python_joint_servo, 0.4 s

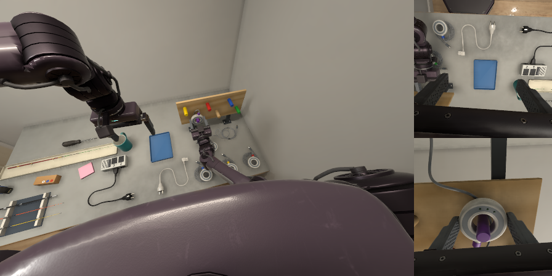R joints 12 -4 -33 49 33 24 15, 631 -62 969, 100 6 0, -6 100 -5, 74. L joints 130 43 -120 122 -74 23 164, 408 176 1243, 0 0 -100, 0 100 0, 110. Torso joints 945. Camera 121 -12 1639, 49 -10 -87, -21 -98 0
right.servo_j([0.201, -0.068, -0.575, 0.856, 0.571, 0.417, 0.266])
right.gripper.move(0.074)
left.servo_j([2.269, 0.755, -2.098, 2.127, -1.293, 0.405, 2.867])
left.gripper.move(0.110)
torso.move(0.945)

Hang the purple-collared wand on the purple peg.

right.servo_j([0.203, -0.070, -0.574, 0.850, 0.571, 0.420, 0.266])
right.gripper.move(0.110)
